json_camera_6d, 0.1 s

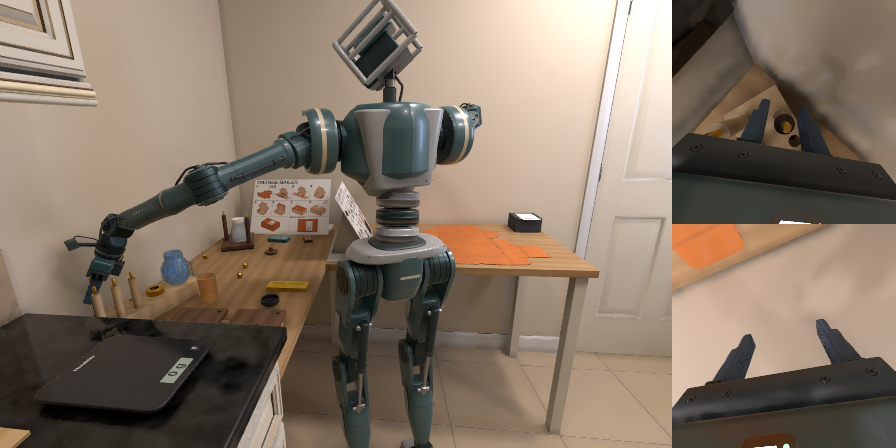R 436 -342 1736, 15 71 69, -97 -4 25, 80. L -667 196 930, -40 91 6, -38 -22 90, 37. Base. Camera 536, -3 -96 -28
{"right": {"position": [0.436, -0.342, 1.736], "rotation": [-0.200, 0.704, -0.681, -0.969, -0.037, 0.246], "gripper": 0.080}, "left": {"position": [-0.667, 0.196, 0.930], "rotation": [-0.834, -0.340, -0.434, -0.376, -0.223, 0.899], "gripper": 0.037}, "base": [0.000, 0.000, 0.000]}

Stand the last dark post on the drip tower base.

{"right": {"position": [0.436, -0.342, 1.736], "rotation": [-0.200, 0.705, -0.681, -0.969, -0.037, 0.246], "gripper": 0.080}, "left": {"position": [-0.666, 0.196, 0.930], "rotation": [-0.835, -0.340, -0.433, -0.376, -0.223, 0.899], "gripper": 0.000}, "base": [0.000, 0.000, 0.000]}
